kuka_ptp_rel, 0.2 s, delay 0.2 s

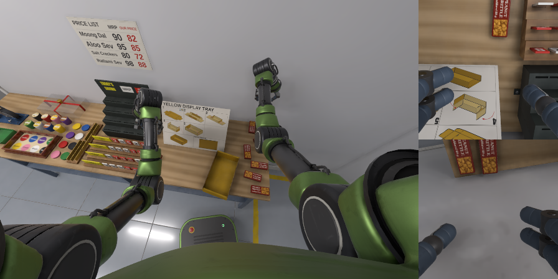R joints 10 45 63 -42 -98 -84, 735 -415 292, 25 -9 -97, 33 94 0, 63, tips 0 -41 145, 12 39 147, -12 39 147. L joints -7 24 99 -40 -106 -122, 600 230 284, 0 0 -100, 36 93 0, 68, tips 0 43 146, 12 -42 147, -12 -42 147. Torso joints 759. Base. Camera 104 -10 930, 52 -6 -85, -12 -99 0

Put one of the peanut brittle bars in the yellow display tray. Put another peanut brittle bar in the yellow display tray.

R: PTP_REL {A1 0.03, A2 -0.06, A3 -0.04, A4 0.02, A5 0.10, A6 0.05}
R: GRIP(62.6)
L: PTP_REL {A1 -0.04, A2 -0.15, A3 0.08, A4 0.00, A5 0.04, A6 0.07}
L: GRIP(68.1)
SET_torso({t1 -18.0})
